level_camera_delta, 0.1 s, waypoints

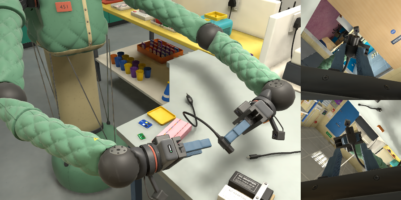R 123 468 480, 91 11 39, -29 86 43, 40. L 198 476 515, -77 27 -58, 11 -84 -54, 23. Camera 639, 0 57 82, 100 0 0

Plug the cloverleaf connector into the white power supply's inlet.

R523502508508505490500 L501491498495498509477
